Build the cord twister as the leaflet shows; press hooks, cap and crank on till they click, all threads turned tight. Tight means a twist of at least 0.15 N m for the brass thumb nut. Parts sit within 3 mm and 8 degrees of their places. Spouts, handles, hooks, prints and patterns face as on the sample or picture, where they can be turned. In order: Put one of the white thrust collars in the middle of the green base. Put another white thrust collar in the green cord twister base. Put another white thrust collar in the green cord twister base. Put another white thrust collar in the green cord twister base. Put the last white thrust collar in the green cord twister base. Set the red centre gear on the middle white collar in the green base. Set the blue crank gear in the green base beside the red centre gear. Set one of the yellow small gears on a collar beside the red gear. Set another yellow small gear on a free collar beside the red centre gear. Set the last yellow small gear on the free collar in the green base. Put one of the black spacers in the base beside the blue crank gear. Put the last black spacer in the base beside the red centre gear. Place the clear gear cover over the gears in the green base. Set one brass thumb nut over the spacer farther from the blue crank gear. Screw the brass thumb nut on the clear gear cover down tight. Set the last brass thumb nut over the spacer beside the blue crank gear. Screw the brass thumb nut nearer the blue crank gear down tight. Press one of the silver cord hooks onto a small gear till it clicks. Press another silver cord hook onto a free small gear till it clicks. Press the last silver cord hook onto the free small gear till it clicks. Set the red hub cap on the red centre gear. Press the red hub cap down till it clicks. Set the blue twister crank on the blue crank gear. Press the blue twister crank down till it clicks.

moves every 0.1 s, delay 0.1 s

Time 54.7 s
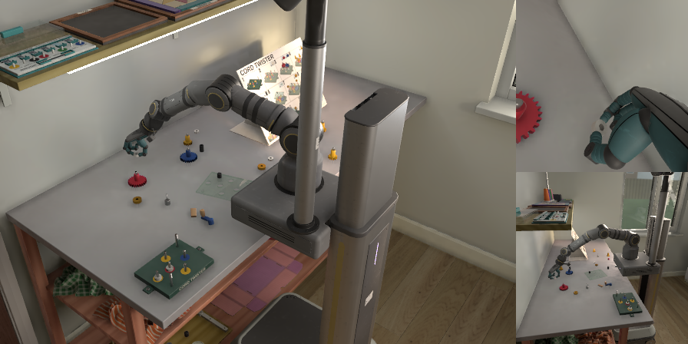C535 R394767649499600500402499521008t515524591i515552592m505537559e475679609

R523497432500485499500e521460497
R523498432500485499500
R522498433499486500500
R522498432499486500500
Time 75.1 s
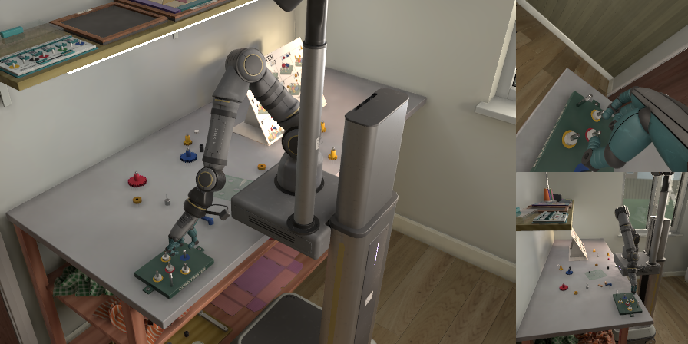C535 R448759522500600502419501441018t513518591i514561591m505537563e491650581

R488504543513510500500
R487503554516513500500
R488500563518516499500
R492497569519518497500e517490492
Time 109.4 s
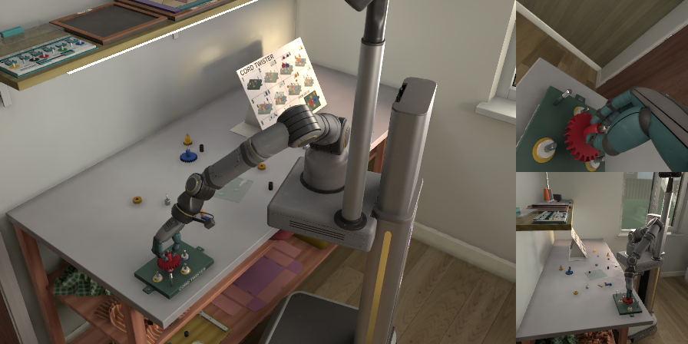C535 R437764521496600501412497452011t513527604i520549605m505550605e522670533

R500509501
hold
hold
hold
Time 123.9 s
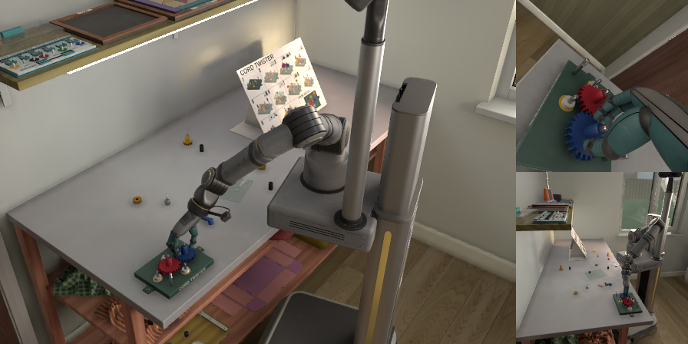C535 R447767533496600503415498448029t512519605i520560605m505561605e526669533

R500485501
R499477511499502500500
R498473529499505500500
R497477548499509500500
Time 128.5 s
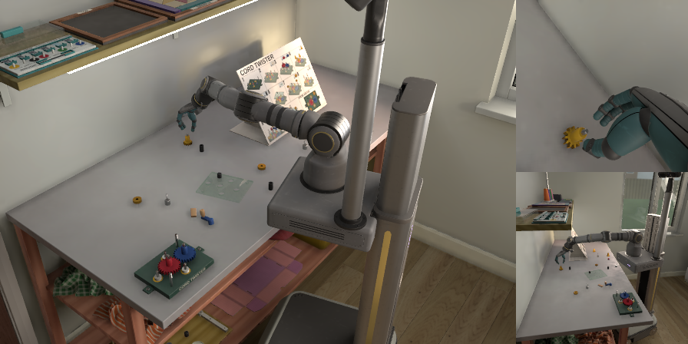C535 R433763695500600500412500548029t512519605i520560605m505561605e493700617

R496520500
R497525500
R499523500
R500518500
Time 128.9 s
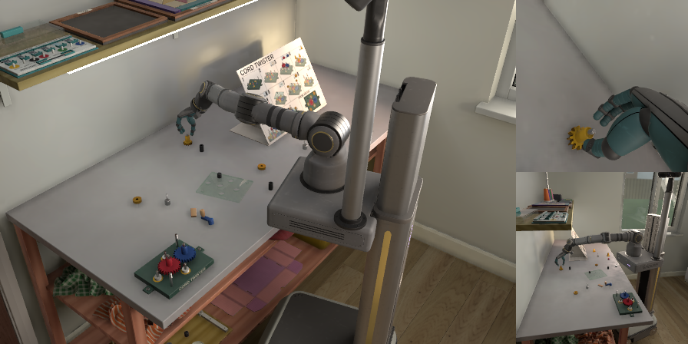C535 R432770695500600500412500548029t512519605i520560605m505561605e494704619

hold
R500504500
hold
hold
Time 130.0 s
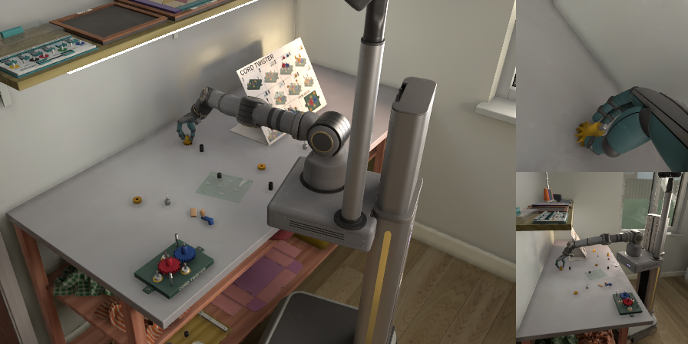C535 R432773695500600500412500548018t513525605i520555605m505556605e495706620

Rt500504500i500494500m500495500
Rt500505500i500494500m500495500
Rt500502499i500499499m500499499
Rt500507498i499498499m500498499
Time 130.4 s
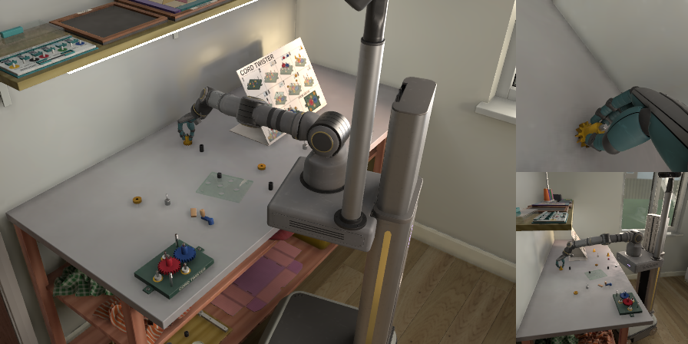C535 R432773695500600500412500548012t513526605i520550606m505552606e494706620

Rt501511496i499496498m500497498
Rt501512496i499495498m500495498
Ri499494498
R500498500m500494498
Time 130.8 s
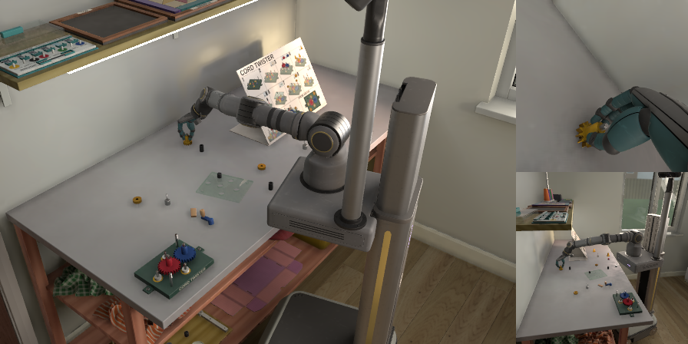C535 R432773695500600500412500548011t513528604i520551605m506552605e495706620

R500491500500499499500
R500482499
R500469492500495500500e493481486
R500461480500492500500
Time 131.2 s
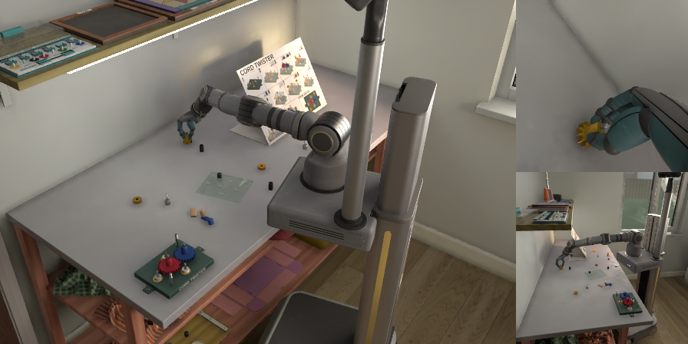C535 R432768694500600500412500547011t513528604i520550605m506552605e494703618

R499465462500489500500
R500476445500489500500
R500489433500489500500e483466442
R500495429500490499500e488470441
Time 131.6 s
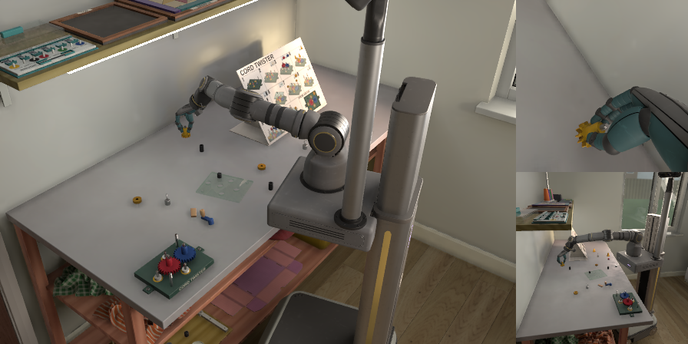C535 R432759682500600500407499537011t513528604i520550605m506552605e488691604

R500498428500490499500e494474443
R500498429499490499500e499476446
R500499428499490499500
R500498429499490499500
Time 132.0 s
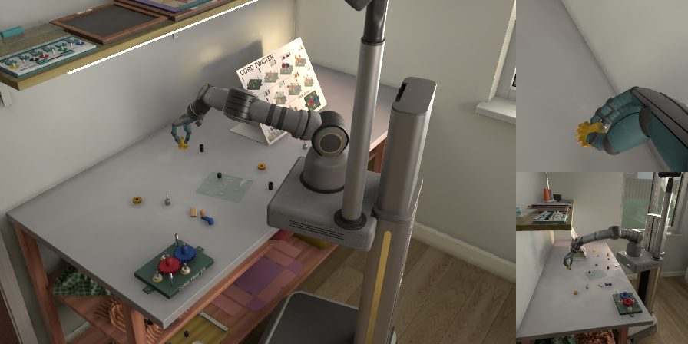C535 R432758658500600500403500526011t513528604i520550605m506552605e487682585

R500499429500490499500
R500498429500490500500e514481454
R500499429500490500500e516484455
R500498429499490500500e519485457
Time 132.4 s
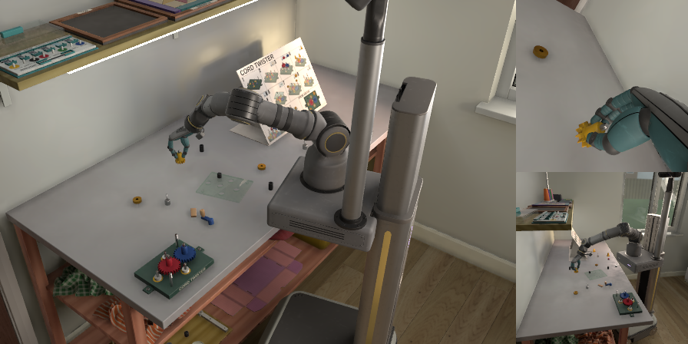C535 R432758634500600501401500515011t513528604i520550605m506552605e491675569

R500498430499490499500e521485461
R500498430499491499500e523486463
R500498430499491499500t502510497m499494497e525487466
R500499430499491500500e526488468
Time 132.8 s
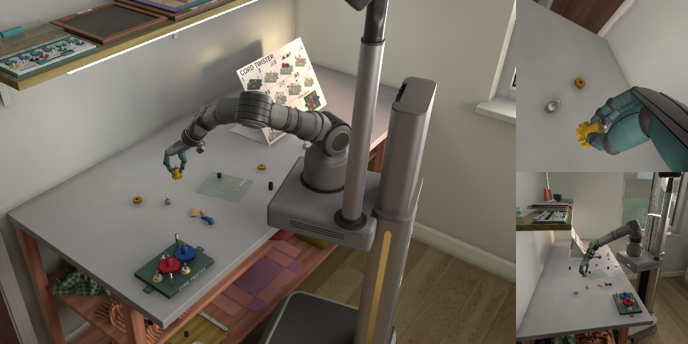C535 R433757610500600500400500504011t513528604i520550605m506552605e499670556

R500499431500490500500e527489471
R500498431500490500500e527490474
R500498430500490500500e527492476
R500498430499490500500e526493478
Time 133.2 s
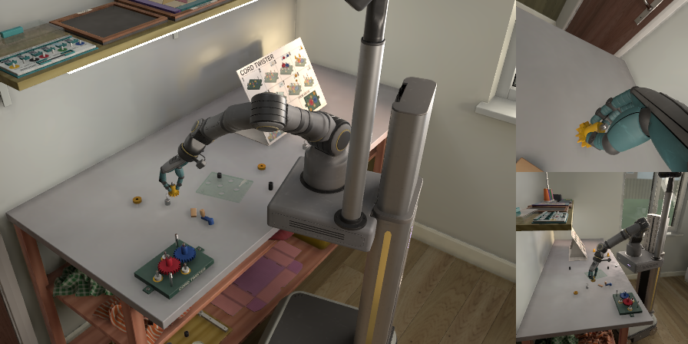C535 R433757587500600500400500492011t513528604i520550605m505551605e508667547

R500498430499490500500e524495481
R499498430499490500500e523496483
R500498430499490500500e521498484
R500498431499491500500e519500485
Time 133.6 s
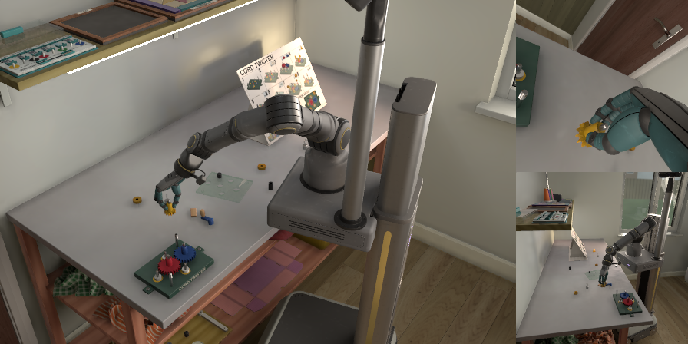C535 R433756563500600500402500481011t513528604i520550605m505551605e516666541

R500499431500491500500e517503486
R499502435500491500500e513507486
R500507447500492500500
R500510463
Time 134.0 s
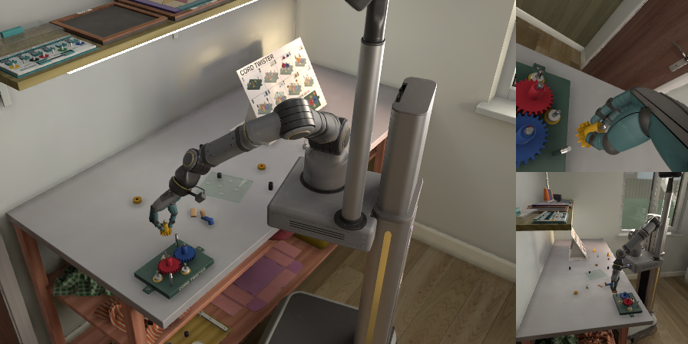C535 R433757538500600500405500470011t513528604i520550605m505551605e521667536

R500509480499497500500
hold
hold
R500500501
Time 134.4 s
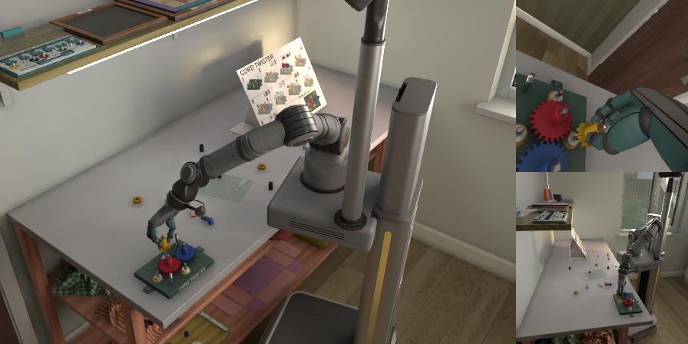C535 R433759532500600500406500467011t513528604i520550605m505551605e521669535

R500500501500500500500
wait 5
R500499502
Rt500510497m500495498
hold
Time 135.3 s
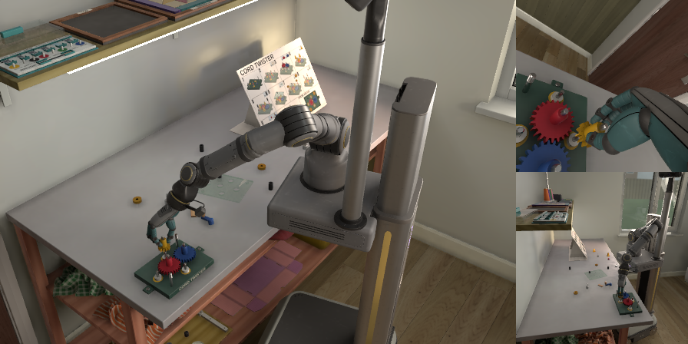C535 R433759532500600500406500467011t513528604i520550605m505551605e521669535

R500499502
hold
hold
R501502501500502500500
R501505500500504500500
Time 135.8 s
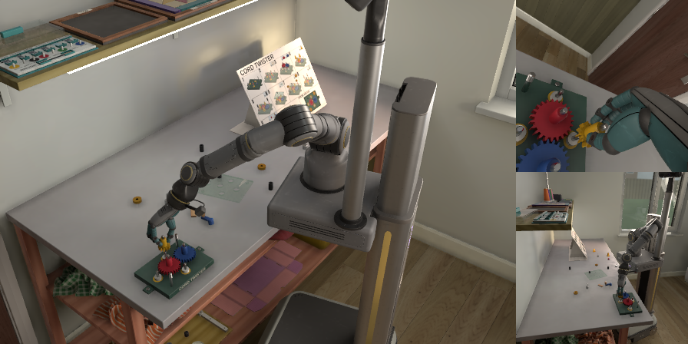C535 R433759533500600500406500467011t513528604i520550605m505552605e521669535

R502507500499505501500
R501508500499504501500
R501510501
R500512501
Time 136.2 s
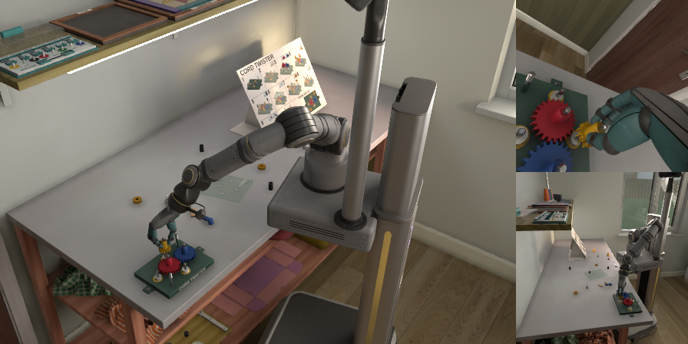C535 R434762532500600499404499472011t513528604i520550605m505552605e521670534

R500514501
R500514501
R500510501
hold
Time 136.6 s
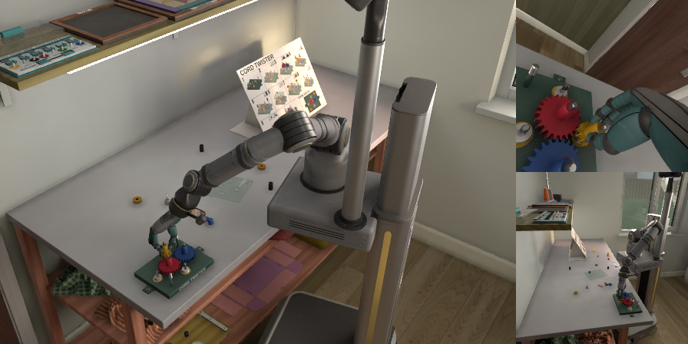C535 R434767532500600499404499472011t513528604i520550605m505552605e520673532

hold
hold
Rt500508498i499496499m500496499
Rt500503500i500499500m500499500
Rt500499500i500501500m500501500
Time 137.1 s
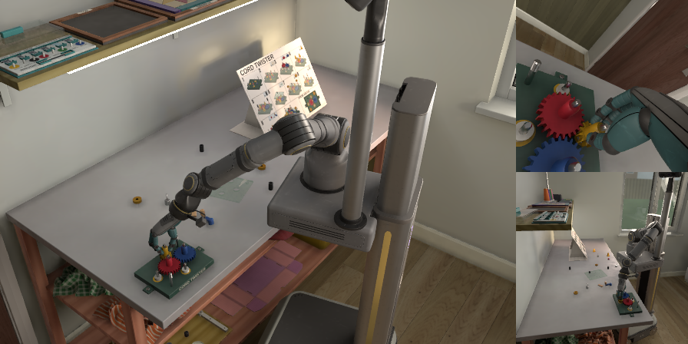C535 R434767532500600499404499472012t513527604i520551605m505552605e520674532

Rt500499500i500501500
Rt500498500i500502500m500502500
Rt500498500i500503500m500502500
Rt500494500i500507500m500506500
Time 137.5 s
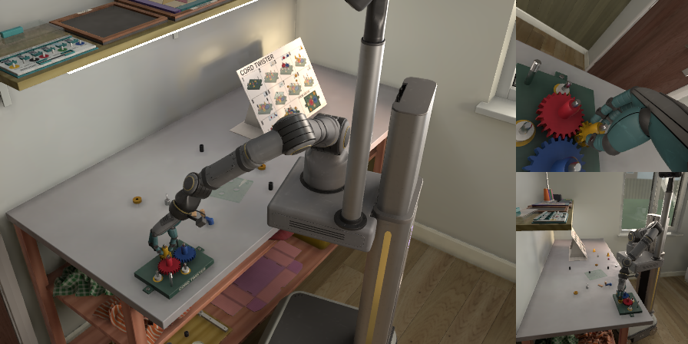C535 R434767532500600499404499472015t513525605i520552606m505554605e520674532

Rt500493500i500507500m500506500
hold
hold
hold
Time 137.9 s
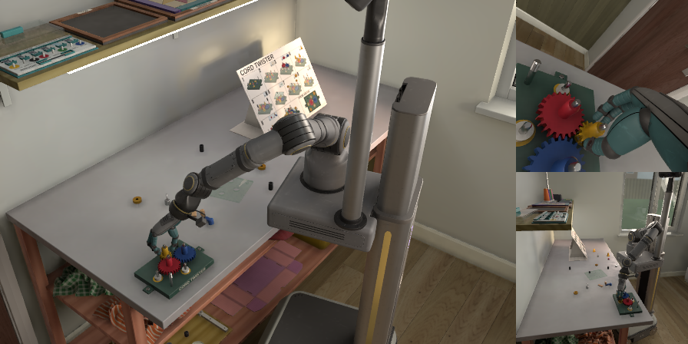C535 R434767532500600499404499472028t512519605i520559606m505560605e520674532

hold
R500498501
R500490501
R501480504500501500500
R507474519500502500500
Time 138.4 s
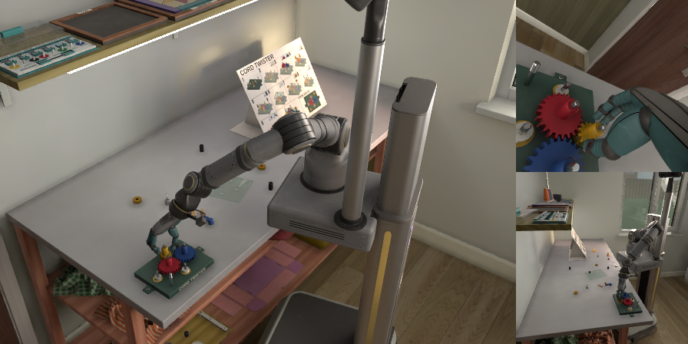C535 R434765532500600499404499472029t512518605i520560606m505560605e521672533

R515474537500504500500e512475511
R521481553500505500500e510478511
R525490561500505499500e506484510
R526497563500506499500
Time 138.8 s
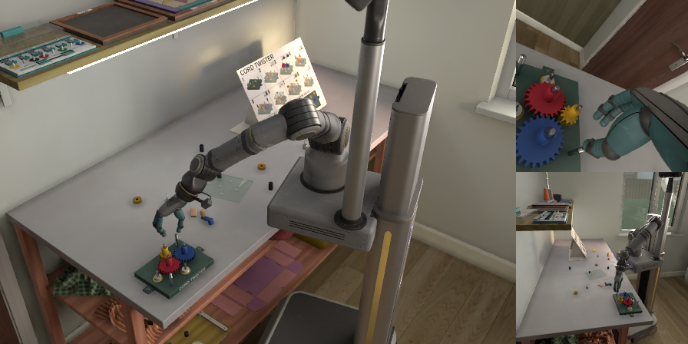C535 R439758547499600499403499477029t512518605i520560606m505560605e524664537

R526500565500506499500
R526501565500506500500
R526501565500506500500
R526501565500506500500
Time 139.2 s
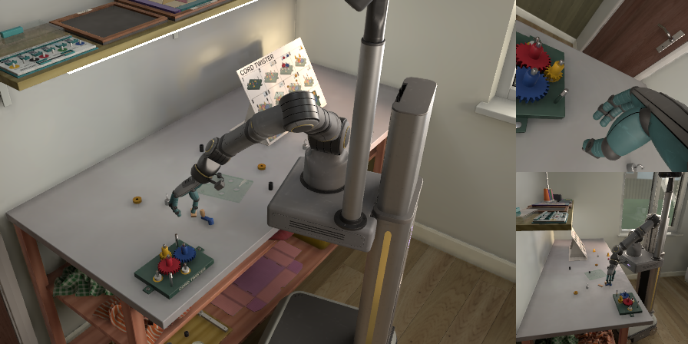C535 R449758571499600499401499485029t512518605i520560606m505560605e522662540

R526501565500506499500
R526501565501506499500e477504514
R526501564501506499500e474506516
R526501564500506500500e471507520
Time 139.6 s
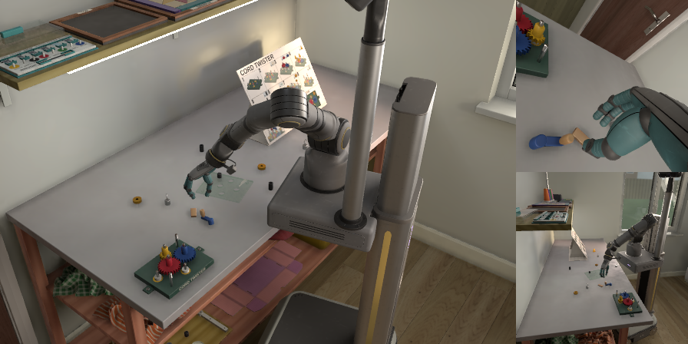C535 R456758590500600499400500490029t512518605i520560606m505560605e515662545

R526501564500506500500e469508527
R526501565500506500500e467509532
R526501565500506500500
R526501565500506500500
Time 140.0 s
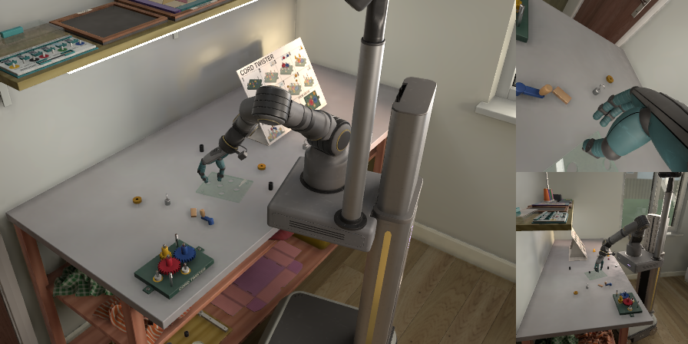C535 R465758611499600499400499497029t512518605i520560606m505560605e504665555

R526501564500506499500
R528501563501506499500
R531501562501506499500e478514549
R536501560501506500500e482515550
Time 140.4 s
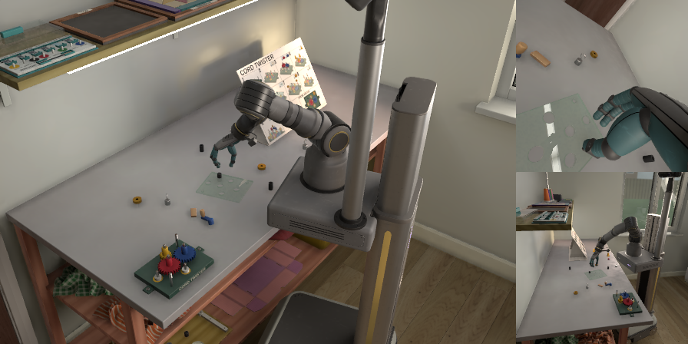C535 R474759633500600499400500504029t512518605i520560606m505560605e495669570

R540501557500506500500e486515552
R544501553500506500500e492513553
R547501550500506500500e497512554
R550501547500506500500e501512554
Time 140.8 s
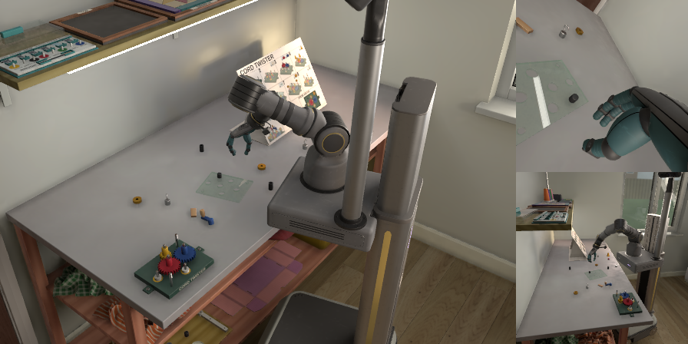C535 R487759651500600499401500511029t512518605i520560606m505560605e491673588

R552501546500506500500e506512555
R552501545500506500500e510513554
R552501545500506499500e514514553
R552501545501506499500e519514552
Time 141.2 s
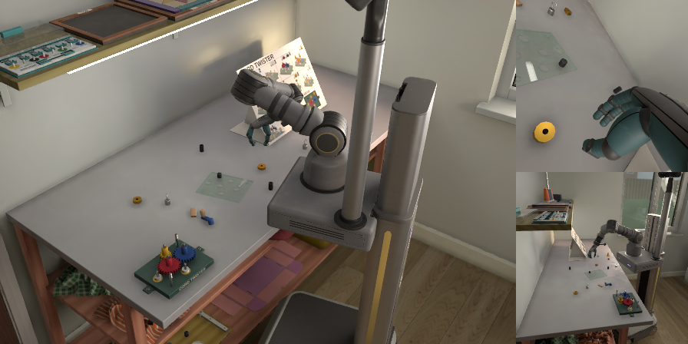C535 R505760667500600499402500518029t512518605i520560606m505560605e493678607

R553501545501506499500e523515551
R553501545501506500500e527515549
R552500545500506500500e531516547
R552500545500506500500e535516544
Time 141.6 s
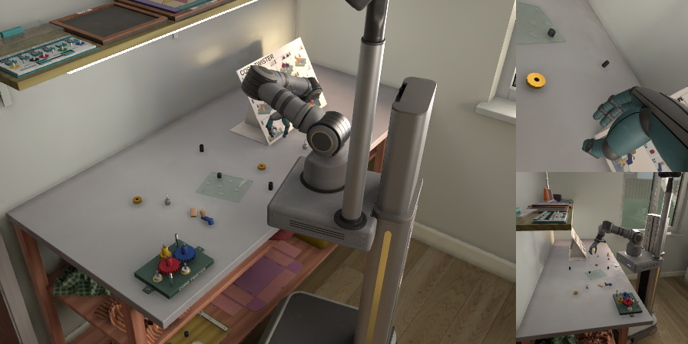C535 R522760682500600499403500524029t512518605i520560606m505560605e502683624

R552501545500506500500e539516541
R552501545501506500500e543516538
R552501545501507500500e546515534
R552501545501506499500e548517530
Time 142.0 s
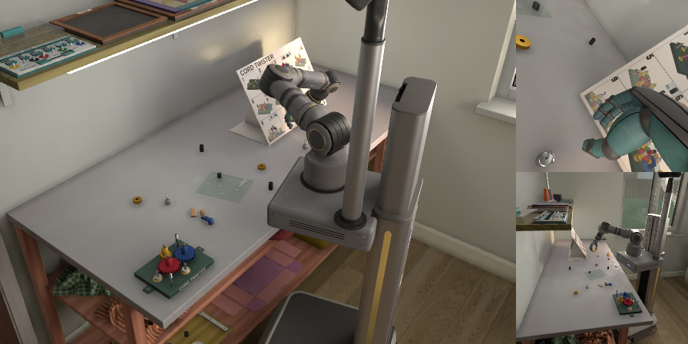C535 R540760697500600499405500531029t512518605i520560606m505560605e516688638

R552501544501506499500e553519528
R551502544501506500500e557520523
R549503542501506500500e561521519
R540505535501505500500e554519512
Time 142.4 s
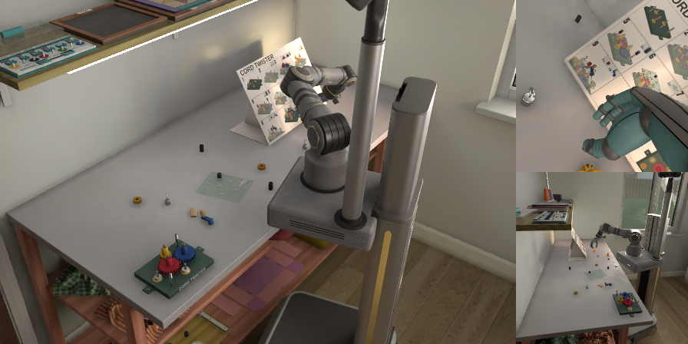C535 R559761714500600499408500538029t512518605i520560606m505560605e535695647

R529506526501504500500e543517507
R515505515
hold
hold
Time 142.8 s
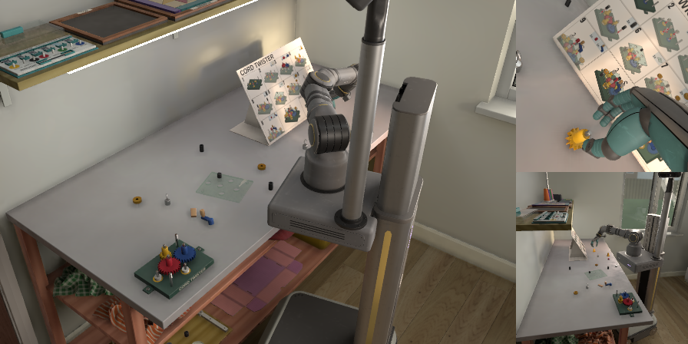C535 R565763719500600499409500541029t512518605i520560606m505560605e546700649

hold
hold
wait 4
R497505501
R495511502500500499500
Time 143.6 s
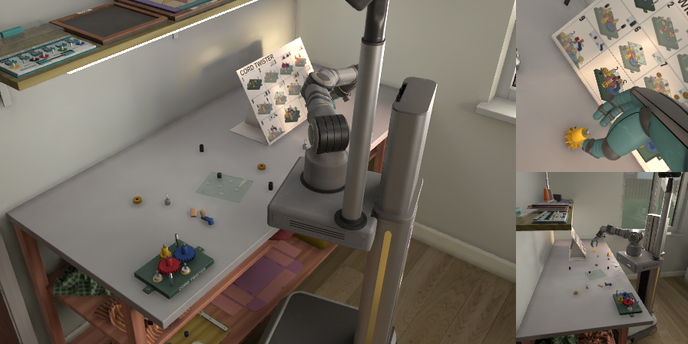C535 R564763719500600500409500541029t512518605i520560606m505560605e546700649

R495520503
R496524502
R498523501
R498518500
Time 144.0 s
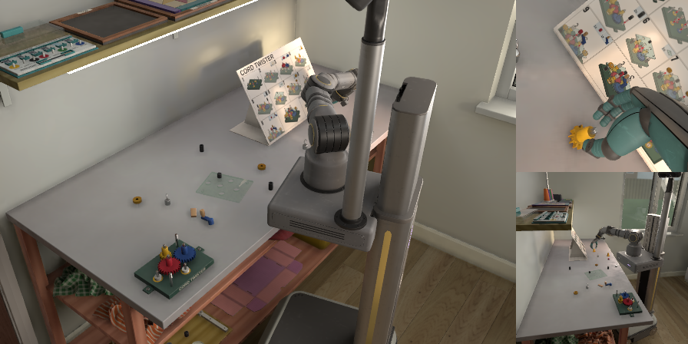C535 R563770720500600500409500541029t512518605i520560606m505560605e547703649

R499510500
hold
hold
hold
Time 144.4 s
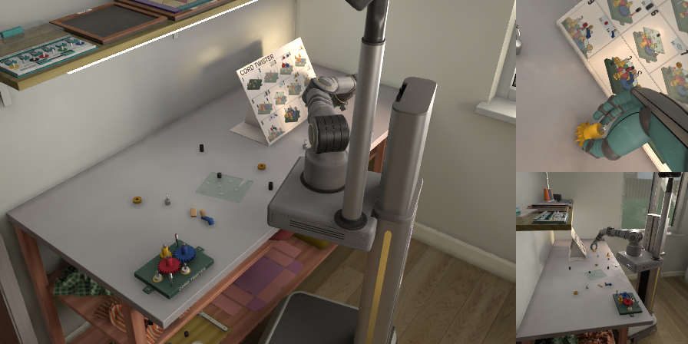C535 R563773720500600500409500541029t512518605i520560606m505560605e548705649

Rt500504500i500496500m500497500
Rt500506500i500494500m500495500
Rt500506500m500495500
Rt500506500i500494500m500495500
Rt500505500i500494500m500495500
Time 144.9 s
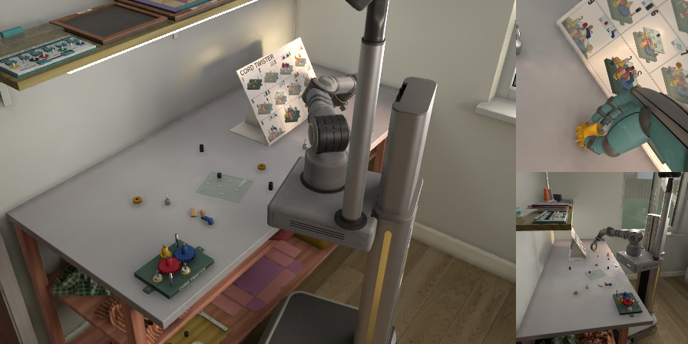C535 R563773720500600500409500541017t512524605i520554606m505555605e548705649

Rt500505500i500494500m500495500
Ri500494500m500495500
Rt500503499i499498499m500499499
Rt501508497i499497498m500498498
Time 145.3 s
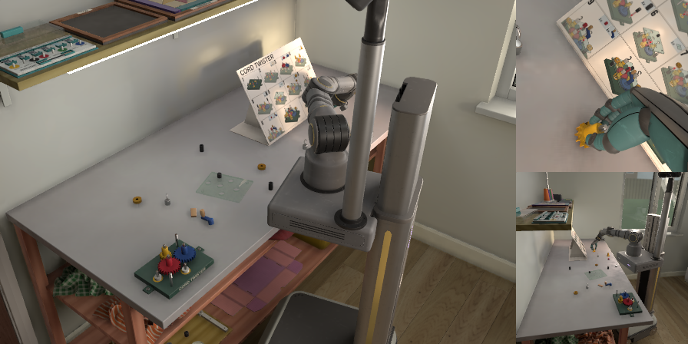C535 R563773720500600500409500541012t512526605i521549606m505551606e548705649

Rt502513496i498496498m500496498
Ri499495498m500495498
Ri499494498
R499499500t501510497
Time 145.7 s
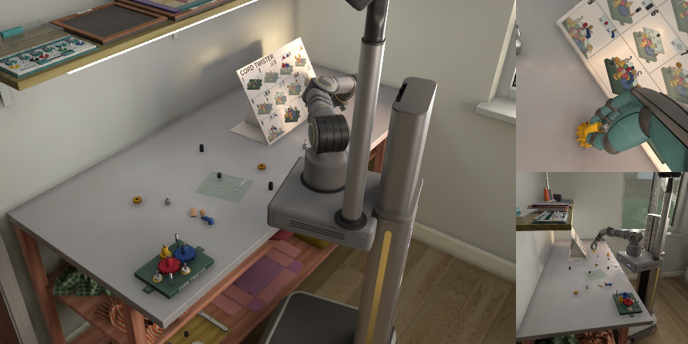C535 R563773720500600500409500541011t513528604i520550605m505552605e548705649

R499492500
R500482500
R500465500500498500500
R499451498500496500500e494479499
